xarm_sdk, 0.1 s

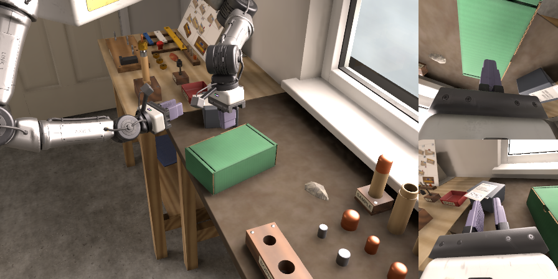R 323 -47 120, 33 94 1, 94 -33 8, 22. L 516 -77 148, 13 -6 -99, -90 41 -14, 0. Base. Camera 952 -883 738, -43 70 -58, 86 52 -1
right.set_servo_cartesian([322.6, -47.5, 119.8, 85.1, -85.1, 165.5])
right.set_gripper_position(199)
left.set_servo_cartesian([516.3, -77.3, 148.3, -171.8, 0.0, -114.5])
left.set_gripper_position(0)
base.move(0.0, 0.0, 0.0)

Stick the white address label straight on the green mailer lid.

right.set_servo_cartesian([307.0, -23.3, 119.8, 88.7, -67.4, 163.0])
left.set_servo_cartesian([515.9, -77.2, 147.7, -171.8, 0.0, -114.6])
left.set_gripper_position(17)
